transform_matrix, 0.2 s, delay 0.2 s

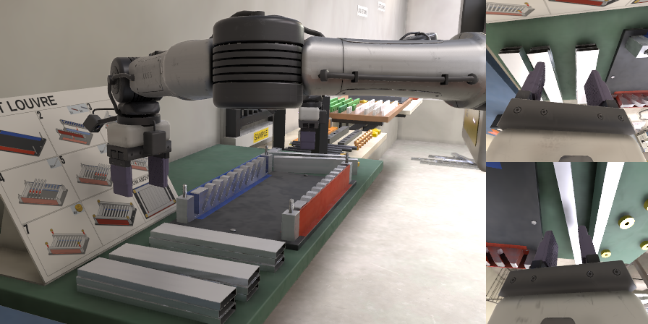R 455 -431 86, 0 0 -100, 21 -98 0, 36. L 616 232 126, 0 0 -100, -36 -93 0, 66. Base. Camera 199 1008 365, 29 -93 -23, -95 -30 2
right matrix: 0.978 0.208 -0.002 0.455 0.208 -0.978 0.003 -0.431 -0.002 -0.004 -1.000 0.086; gripper: 0.036
left matrix: 0.932 -0.362 -0.004 0.616 -0.362 -0.932 0.002 0.232 -0.005 -0.001 -1.000 0.126; gripper: 0.066
base: 0.000 0.000 0.000

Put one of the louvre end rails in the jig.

right matrix: 0.979 0.206 -0.002 0.448 0.206 -0.979 0.004 -0.435 -0.001 -0.004 -1.000 0.083
left matrix: 0.932 -0.362 -0.004 0.616 -0.362 -0.932 0.002 0.232 -0.005 0.000 -1.000 0.126
base: 0.000 0.000 0.001
